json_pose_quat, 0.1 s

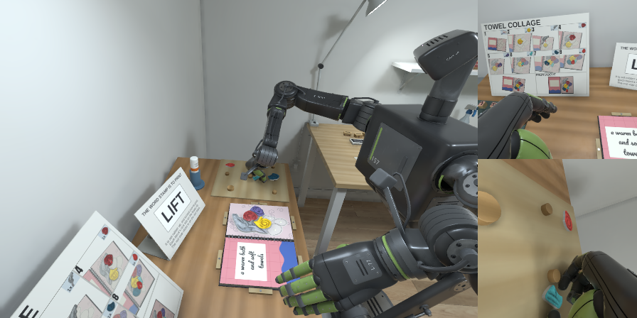R 420 -274 855, -37 -21 -91, 49 -87 0, 15, tips 17 25 107, 17 68 107, 7 43 75, -10 40 66, -21 39 60. L 449 298 1059, 11 -46 -88, -97 -25 1, 96, tips 15 12 123, 21 -106 124, 4 -106 125, -13 -107 122, -28 -104 102. Base. Camera 623 543 1454, -12 -85 -52, -99 12 3
{"right": {"position": [0.420, -0.274, 0.855], "rotation": [0.054, 0.944, 0.247, -0.209], "gripper": 0.015, "thumb": [0.017, 0.025, 0.107], "index": [0.017, 0.068, 0.107], "middle": [0.007, 0.043, 0.075], "ring": [-0.010, 0.040, 0.066], "little": [-0.021, 0.039, 0.060]}, "left": {"position": [0.449, 0.298, 1.059], "rotation": [0.150, 0.768, -0.593, 0.190], "gripper": 0.096, "thumb": [0.015, 0.012, 0.123], "index": [0.021, -0.106, 0.124], "middle": [0.004, -0.106, 0.125], "ring": [-0.013, -0.107, 0.122], "little": [-0.028, -0.104, 0.102]}, "base": [0.000, 0.000, 0.000]}

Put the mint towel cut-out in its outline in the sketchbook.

{"right": {"position": [0.419, -0.274, 0.854], "gripper": 0.014, "thumb": [0.017, 0.028, 0.107], "index": [0.018, 0.066, 0.108]}}
